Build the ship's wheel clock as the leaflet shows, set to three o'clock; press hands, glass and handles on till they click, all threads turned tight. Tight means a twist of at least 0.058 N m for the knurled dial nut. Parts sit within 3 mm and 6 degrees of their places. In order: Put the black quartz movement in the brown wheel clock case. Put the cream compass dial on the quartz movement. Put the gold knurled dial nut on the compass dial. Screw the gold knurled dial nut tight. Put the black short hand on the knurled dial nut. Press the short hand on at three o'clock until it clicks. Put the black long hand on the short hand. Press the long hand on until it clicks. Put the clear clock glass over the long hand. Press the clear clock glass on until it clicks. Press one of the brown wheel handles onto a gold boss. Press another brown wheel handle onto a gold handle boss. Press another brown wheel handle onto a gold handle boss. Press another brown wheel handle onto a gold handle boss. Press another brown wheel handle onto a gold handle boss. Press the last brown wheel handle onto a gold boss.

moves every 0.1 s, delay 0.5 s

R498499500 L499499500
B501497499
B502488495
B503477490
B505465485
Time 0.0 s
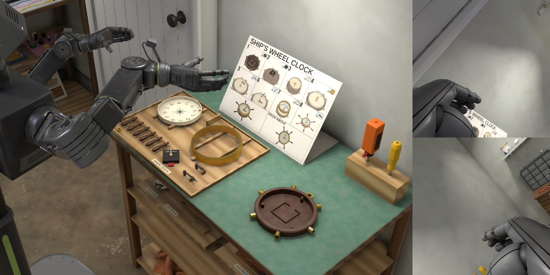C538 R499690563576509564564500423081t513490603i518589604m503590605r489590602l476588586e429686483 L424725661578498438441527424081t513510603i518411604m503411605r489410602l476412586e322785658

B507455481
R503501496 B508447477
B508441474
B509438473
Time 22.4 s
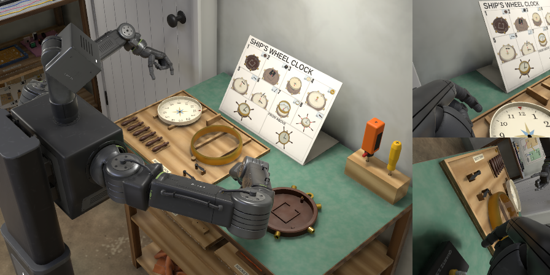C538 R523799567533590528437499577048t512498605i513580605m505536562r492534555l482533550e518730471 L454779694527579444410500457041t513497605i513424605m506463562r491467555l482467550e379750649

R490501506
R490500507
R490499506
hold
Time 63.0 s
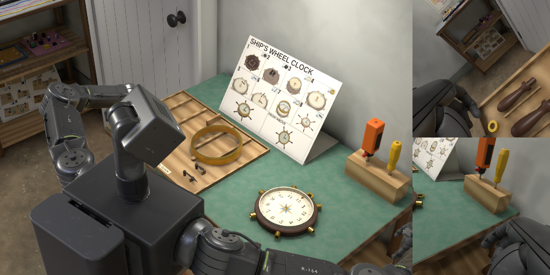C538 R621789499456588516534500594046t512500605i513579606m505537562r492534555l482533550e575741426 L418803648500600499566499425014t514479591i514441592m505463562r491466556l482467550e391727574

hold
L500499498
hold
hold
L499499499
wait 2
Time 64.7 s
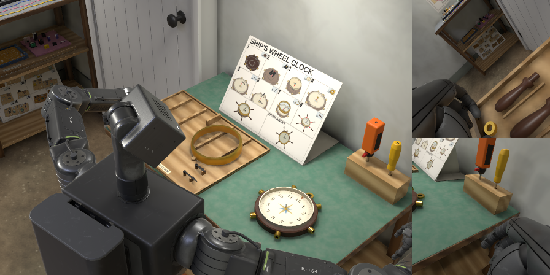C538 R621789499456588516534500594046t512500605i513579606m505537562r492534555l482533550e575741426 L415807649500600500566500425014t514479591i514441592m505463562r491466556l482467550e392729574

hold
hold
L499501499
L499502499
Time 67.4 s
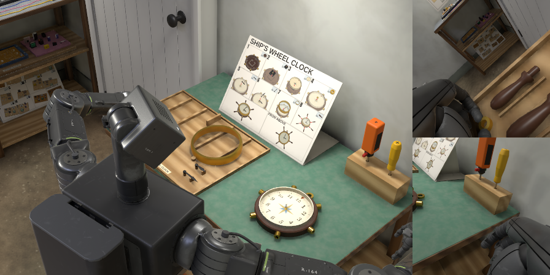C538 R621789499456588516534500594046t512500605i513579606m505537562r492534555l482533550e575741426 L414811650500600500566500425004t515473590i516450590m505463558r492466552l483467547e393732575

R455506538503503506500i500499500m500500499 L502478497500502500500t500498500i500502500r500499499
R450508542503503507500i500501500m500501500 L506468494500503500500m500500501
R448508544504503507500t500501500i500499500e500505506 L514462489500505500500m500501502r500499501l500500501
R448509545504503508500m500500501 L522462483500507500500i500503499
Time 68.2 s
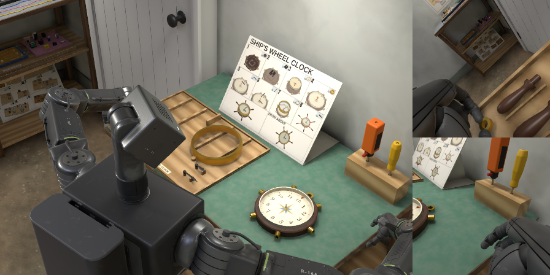C538 R606792512450584520537500593043t512501605i513578605m505537562r492534555l482533550e575743424 L415804649500600500565500424004t515473590i515450591m505463555r492466549l482466545e390730574

R460506533503502505500t500501500r500500499l500500499 L561496454499515499500t501495498m500499499
R471504525503502504500i500501500m500500501r500500501l501500500 L562497453499515499500r500499498
R483502514m500500501 L561498452499515499500m500499498l500499499e524495508
Rr500500501l500500501 L562497452499515500500e531489509
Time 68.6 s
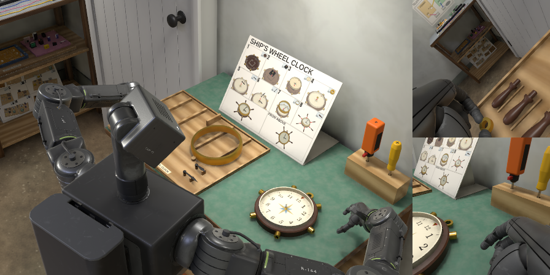C538 R589795527444579525540500591041t513502605i513576605m505537562r492534555l482533550e575745427 L426795641500600501556501417003t515473591i515450591m505464556r492465550l482466546e387726572

L562497453500515500500e539487510
R499499500 L562498453500515500500e542486509
L561498453500515500500e546482507
L560499453499516500500e550484505
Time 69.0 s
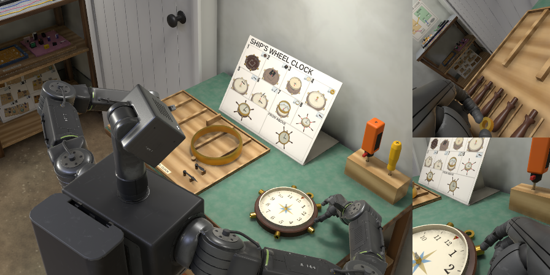C538 R577797537440575528543500590040t513503605i513575605m505537562r492534555l482533550e575748433 L445794628500600500543500410004t515473590i515450591m505463555r492465549l482466545e390724574

L560499453499516500500t500496498e554482502
R499499499 L560499454499515500500i500503499m500500501e555486500
L560499453499515499500i500504498r500500501e557489497
L560499454500515499500e553499496
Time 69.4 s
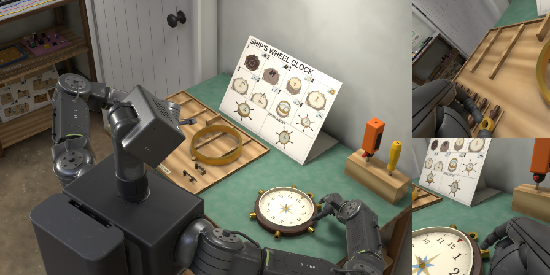C538 R576797538440574529543500590040t513503605i513575605m505537563r492534556l482533550e575748434 L465793614500600501527501404004t515473591i515450591m505462554r492464548l481465544e400721576

L560500454500516499500r499500500
L560501454500516500500m500500499
L560501454500516500500r500500499
L560501453499515499500e554506484
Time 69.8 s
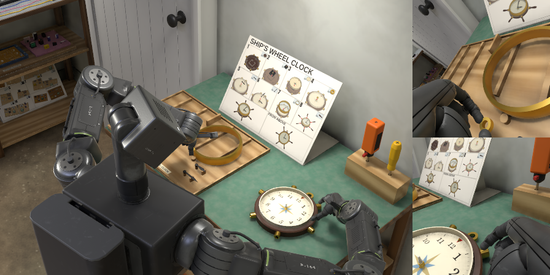C538 R576797539440574529543500590040t513503605i513575605m505537563r492534556l482533550e575748434 L484793599500600500511500401004t515473590i515450592m505462554r492464548l481465544e416716578

L560501453499515499500e553507481
L560501453500515499500e553506477
L560501454500516499500e552508474
L560502454500516499500e551511471
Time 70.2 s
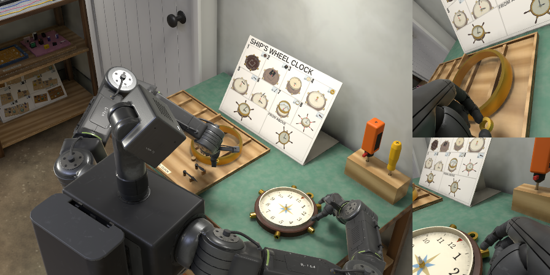C538 R576797538440574529543500590040t513503605i513575605m505537563r492534556l482533550e575748434 L503793586500600501494501400004t515473590i515450591m505462554r491465549l481465544e433715576

L560502454500516499500e547511469
L558503455500515499500
L553507460500514499500e538525470
L545512465500512499500e529535474
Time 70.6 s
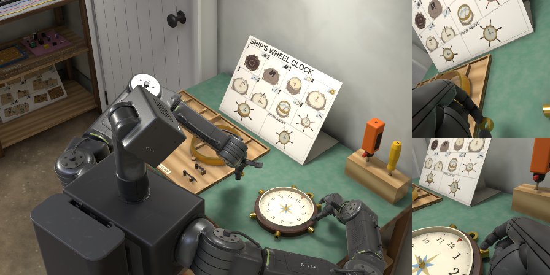C538 R576797538440574529543500590040t513503605i513575605m505537563r492534556l482533550e575748434 L522794571499600500478500402004t515473590i515450591m505462554r492465548l481465544e449717571

L533515475500510499500e519537481
L522515483e512535486
L511511492
hold
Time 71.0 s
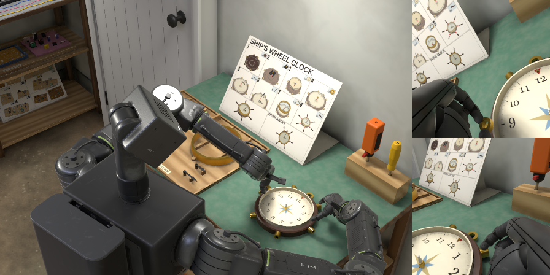C538 R576797538440574529543500590040t513503605i513575605m505537563r492534556l482533550e575748434 L541795557499600500462500407004t515473590i515450591m505462554r492465548l481465544e465720562

L500502500500501499500
L499500500t500497499i500503499m500500501r500500501
Lm500501502l501501501
L499499500500500499500r500500502
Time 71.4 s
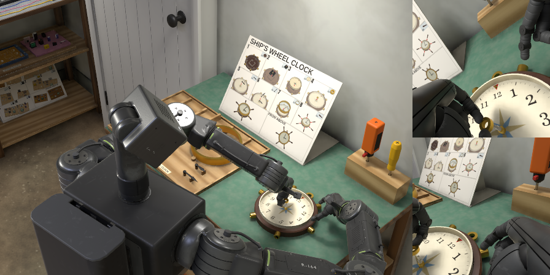C538 R576797538440574529543500590040t513503605i513575605m505537563r492534556l482533550e575748434 L553799549499600500453499412004t515473590i515450591m505462554r492465548l481465544e473730555

Lm500500502l501501501
hold
R498500500
R495506501
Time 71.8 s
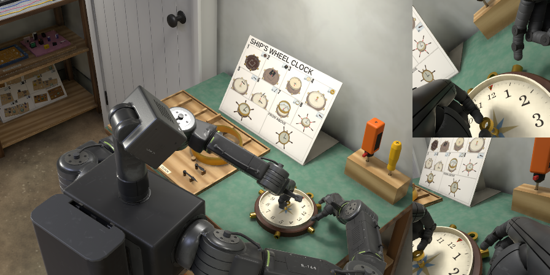C538 R576797538440574529543500590040t513503605i513575605m505537563r492534556l482533550e575748434 L553800549500600500452500412004t515473590i515450592m505462554r492465549l481465544e474734554

R492513503e499504508
R491516503
R492515503
R494511501 L498500500
R496509501
R497507500
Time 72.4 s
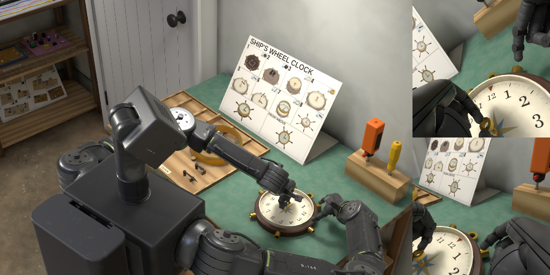C538 R576797538440574529543500590040t513503605i513575605m505537563r492534556l482533550e575749434 L554800549500600500452500412003t515473591i515450592m505463557r492465550l482466545e473734554

R498506500
R497507500
Rt497500500i499500500
hold
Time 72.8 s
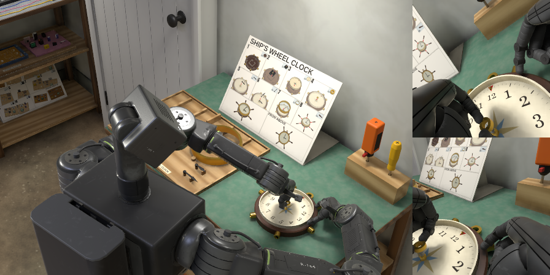C538 R574802539440574529543500590040t513503605i513575605m505537563r492534556l482533550e574750435 L554800549501600500452500412003t515473591i515450592m505463557r492465550l482466545e473733554

hold
Rt495500500i497501500 L498502501
L497504501e498509501
L496506501e498513501
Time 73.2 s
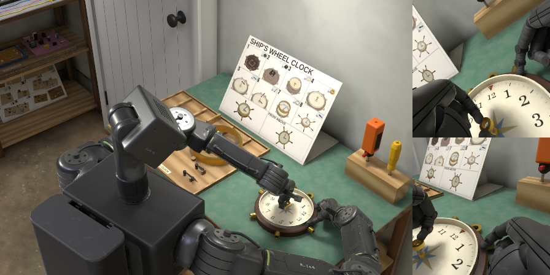C538 R574803539440574529543500590040t515503605i514575605m505537563r492534556l482533550e574751436 L553800548501600500452500412003t515473591i515450592m505463557r492465550l482466545e473734554

Rt494500499 L497507501e497514501
R497507500t495500500i498500500 L498508501e499516499
Rt497501500i499499500m500500499r500500499l501500499 L499509500e500514498
L500507500e499514498
Rt497502500 L500506500e499513498
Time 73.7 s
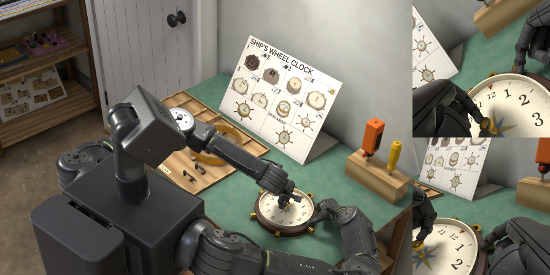C538 R574803539440574529543499590040t515503605i514575606m505537563r492534556l482533550e574751436 L553801549501600500452500412003t515473591i515450592m505463557r492465550l482466545e473734554

Rm500500499r500500499l500500499 L499505500r500501500l500500501e499514498
L499505500t500499500e499512498
Lt501500500i500501500r499500500l500499500e500509498
Lt500501500i500499500r500499500l500500499
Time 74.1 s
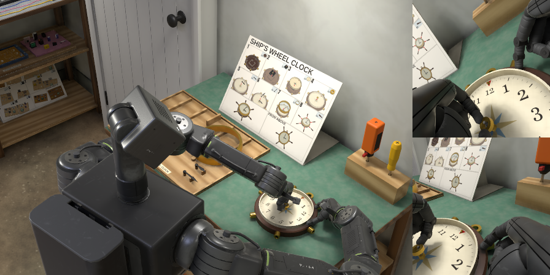C538 R574803539440574530543499590041t515503605i514575606m505537562r492534556l482533550e574751436 L552803549500600500452500412003t515472590i515451592m505463557r492465550l482466545e472739554

Lt500502500i500498500
Lt500503501i500498500
Lt500503501i500498500
Li499498500
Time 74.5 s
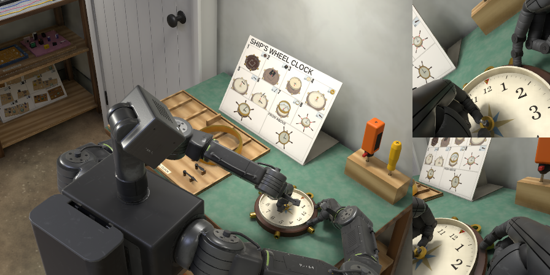C538 R574803539440574530543499590041t516503604i514575606m505537561r492534554l482533549e574751436 L553805549501600500452500412002t514471590i515451591m505463557r492465551l482466546e471742554

hold
Li500499500
Lt500501500i500499500m500500501r500501501l500500501
Lm500501503r500500502
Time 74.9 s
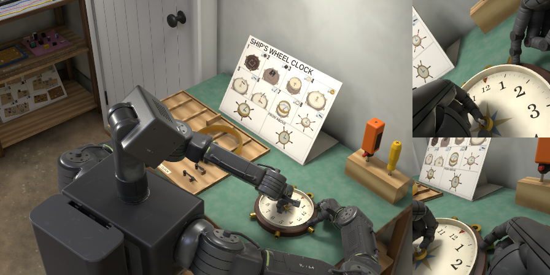C538 R574803539440574530543499590041t516502604i514575606m505537561r492534554l482533549e574751436 L553806549500600500452500412005t514473590i515448592m505463557r492465551l482466545e471744554

Lm500501504l500500501
Lm500500504r500500502l500500501
Ll500500501
Lr500500502l500500501
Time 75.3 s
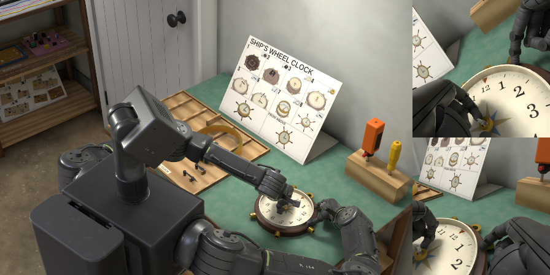C538 R574803539440574530543499590041t516503604i514575606m505537561r492534554l482533549e574751436 L553806549500600500452500412008t514475591i515446592m505463557r492464551l482466545e471744554

Lm500500501r500500501l500500501
Ll500500501
L498500501r500501501l500500501
L498500502l501501503
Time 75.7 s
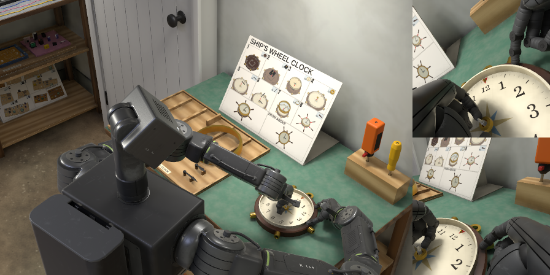C538 R574803539440574530543499590041t516503604i514575606m505537561r492534554l482533549e574751436 L553806549501600500452500412009t514476590i515445592m505463561r492465553l482466546e471744554

Lr500501501
Ll500500501
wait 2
L501502500
L503503499t500498500i500503500
L503504499t500495500i500505500
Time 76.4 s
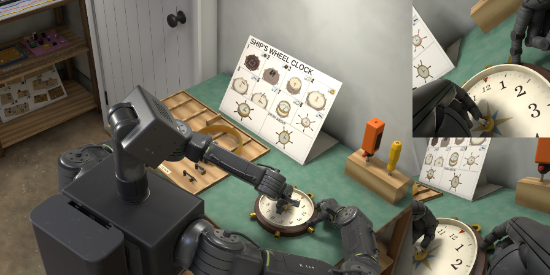C538 R574803539440574530543499590041t516503604i514575606m505537561r492534554l482533549e574751436 L552806549501600500452500412009t514476591i515445592m505463562r492466555l482467550e471744554

hold
Li500504500
Lt501500499i501502499
Lt501497498i501505497m500500498r500500498l501500499
Lt502494496i502508495m500500497l501500498
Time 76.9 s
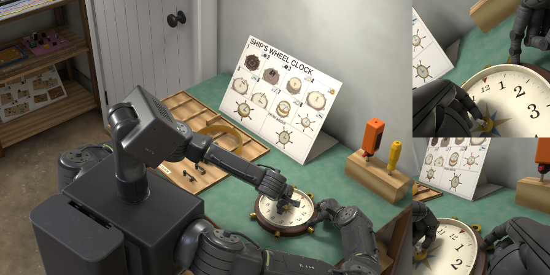C538 R574803539440574530543499590041t516503604i514575606m505537561r492534554l482533549e574751436 L553806549501600500452500412007t514475590i515447592m505463562r492466555l482467550e471744554

Lr500500497
L500500499500502500500t501493497i501508497m500500497l500500498
L500500499500512500500r500500498l500500498e494502506
L501500500500525500500m500500497r500500498
L501500500500544500500r500500498l500500498e476503522
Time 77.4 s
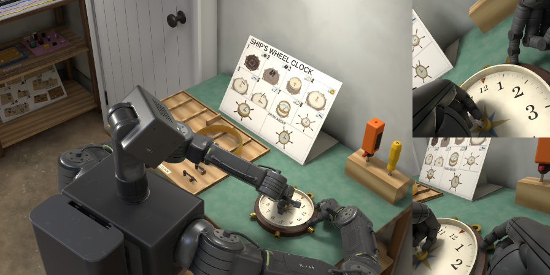C538 R574803539440574530543499590041t516503604i514575606m505537561r492534554l482533549e574751436 L553807549501600500452500412004t514473590i515449591m505463561r492466554l482467549e472744553

L501500500500559500500m500500497r500500498
L501501499500570500500
L500501498500574500500t502493497m500500498r499500498l500499498
L501500498500572499500
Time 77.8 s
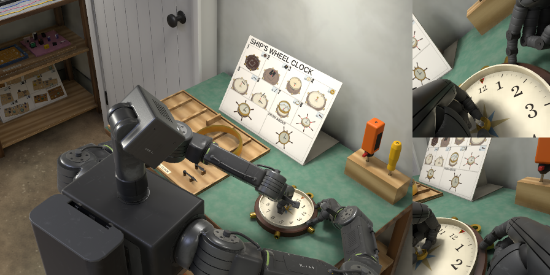C538 R574803539440574530543499590041t516503604i514575606m505537561r492534554l482533549e574751436 L553807549501600500450500413003t514472589i515450591m506463558r492466552l482467547e471744554

L501500498500567499500
L501500499499565498500t503494498m500499499r500499499l500499499
L501500498499566499500
L500500497498565499500t502496498i501505498
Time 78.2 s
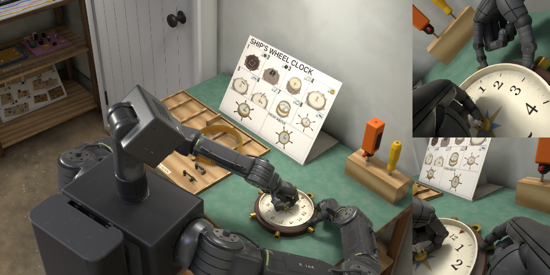C538 R574803539440574530543499590041t516502604i514574606m505537561r492534554l482533549e574751436 L554807549499600500408499461003t513472589i515450591m506463555r492466549l482467545e463744561

L500500496498558499500t499499500i500501500m500501501r500501500l500501500
Rt497502500 L498500496497541498500t498501500i500499500r500501501
L498500497498513499500t499501500i500498500
L497500499499485499500t500502499i500497499e484501517
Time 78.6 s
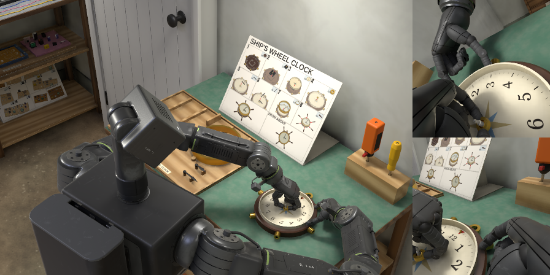C538 R574803539440574530543499590041t516502604i515574606m505537561r492534554l482533549e574751436 L554807549498600502403498524003t514472590i515450591m506463554r491466548l482466543e461745562

L498500501500460500500t500502500i500497500
L497500501500444500500t500503500i500497500
L497500500499437499500i499498500
L496500498499436499500e480487520
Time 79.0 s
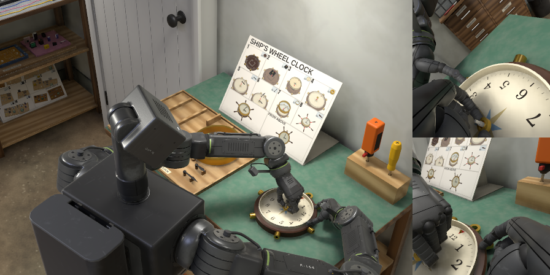C538 R574803539440574530543499590041t516502604i515575606m505537561r492534554l482533549e574751436 L555807549500600501438499579005t513473590i515449591m506463554r492466548l481466543e472749552

L497500498498434498500t500500499i499498501e490499508
L498500499499429498500t501499501m500500504r500500503l501501504
L499499501500425497500t501496501i500503502m500500508r500500507l501501507
L500499502501423497500t501496501
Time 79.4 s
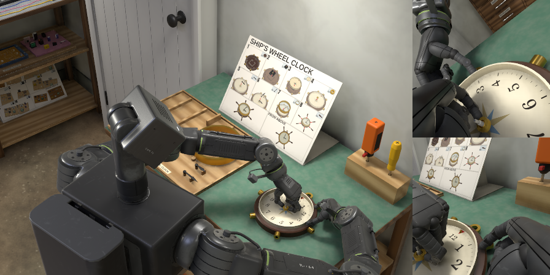C538 R574803539440574530543499590041t516502604i515575606m505537561r492534554l482533549e574751436 L555807549498600502412498548009t513476590i515446591m506463554r492466548l481466543e465748558

L500499502501430497500t501496500i500504501e530508472
L499500501501441498500i500498501
L498500501502468499500t500499498i500502499e520497483
L498500501501496500500t501496497i501505497m500500498r500500498l500500498
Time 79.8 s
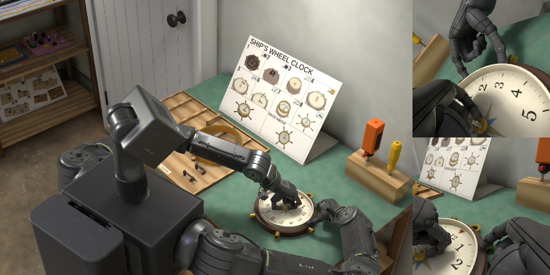C538 R574803539440574530543499590041t516502604i515575606m505537561r492534554l482533549e574751436 L553807548497600500402497479009t514476590i515445590m506464556r492467550l482467545e460745563

L499500501501527501500t501494496i501508496m500500497
L500500501500551501500t501497498i501504498r500500497l501500498
L500500501500566501500t500497499m500500497l501500498
L500500500500574501500t500497499r500500498e477486522
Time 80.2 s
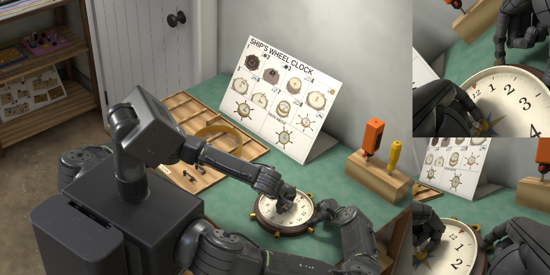C538 R574803539440574530543499590041t516502604i515575606m505537561r492534554l482533549e574751436 L554807549501600499440500420005t514474591i515448592m506463562r492466555l482467550e467749556

L500500500500574500500t500495499i500504499m500500497r500500498l500500498
L501499501499570499500t501495498i501505499r500500498l500500498
L502499501499567498500t501495498i501506498m500500497r500500498
L502499501498568498500t500494498i501508498r500500498l500500498
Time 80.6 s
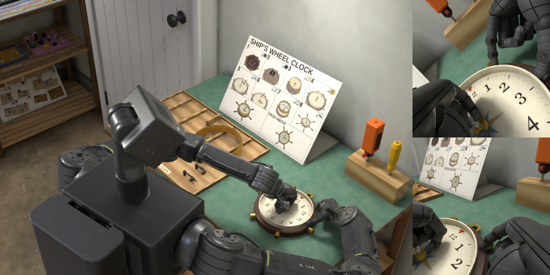C538 R574803539440574530543499590041t516502604i515575606m505537561r492534554l482533549e574751436 L554807549500600500421500439004t515473589i515450590m506463559r492466553l482467548e466747558

L502499499498568498500t500496498i501505498m500500499l500500499
L500499498497561498500t500499500i500501500m500500501r500500501l500500501
R497506500 L499500496497549498500t500501500i500499500
L498499496497531498500t499501500i500498500
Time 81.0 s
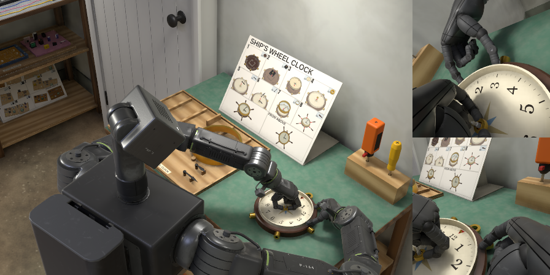C538 R574803539440574530543499590041t516502604i515574606m505537561r492534554l482533549e574751436 L554807549497600501401497512003t515472590i515449590m506463556r492467550l482467545e461744563

Lt499502499i500497499m500500501
L498500498499506500500t499502499
hold
Lt500501500
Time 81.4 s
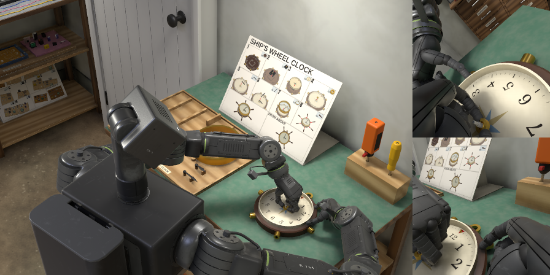C538 R574803539440574530543499590041t516502604i515575606m505537561r492534554l482533549e574751436 L555807549499600502431498572004t516473590i515449591m506463555r492467550l482467545e468749555

Lt500501501i500498501m500500503r500500502l500500501
L499499500t500501501i499498501m500500504l500500502
Li499498501m500500505l500500503
Lr500500502
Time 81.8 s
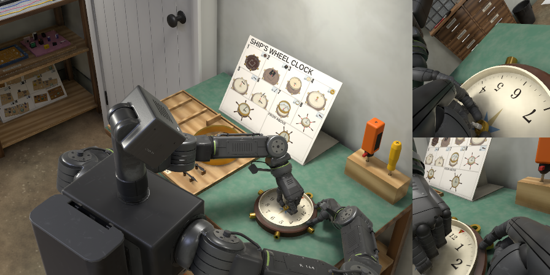C538 R574803539440574530543499590041t516502604i515575606m505537561r492534554l482533549e574751436 L555807548501600500446500584008t515476589i515446590m506463556r492467551l482467546e475749547

L499500500500497500500
L499500500500486500500r500500502l500500501
L499500501501472500500e469504533
L498500502501454500500i500500501l500500501
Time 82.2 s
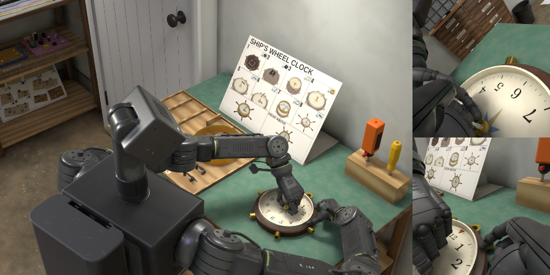C538 R574803539440574530543499590041t516502604i515575606m505537561r492534554l482533549e574751436 L555807548500600500447500584010t514477590i515445591m506463559r492467552l482467547e476748547

L497500501500441500500r500499501
L496500500499435499500
L496501498498435498500e477491521
L497501498498434497500e486502509
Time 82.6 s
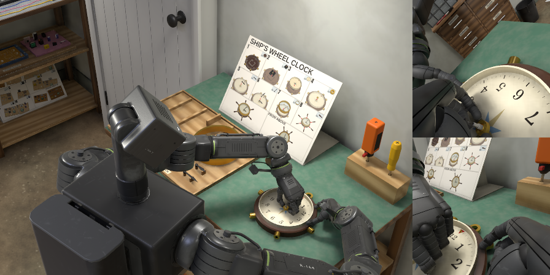C538 R574803539440574530543499590041t516502604i515575606m505537561r492534554l482533549e574751436 L555807548500600501441499581011t514477590i514444591m506463562r492467554l482467549e475749548

L498500499499430497500t500499500i500500501m500500501
L499500500500425497500t500495500i500504501
L500499502501423497500
L499499501501430497500i500504501e530509472
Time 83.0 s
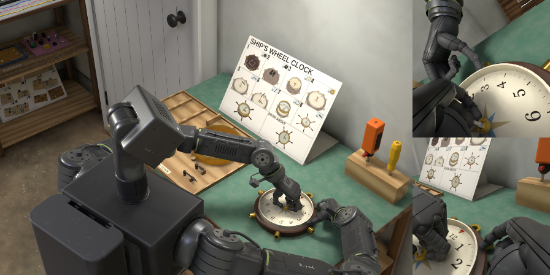C538 R574803539440574530543499590041t516502604i515575606m505537561r492534554l482533549e574751436 L554807549497600503405497532010t514477590i515445591m506463562r492466555l482467550e463747561

L499499501502442498500i500498501
L498500501502468499500t500500499i500501499
L499500501501497500500t501497498i501505498m500500498r500500498l501500498
L499500501501527501500t501494497i501509496m500500497e487494514
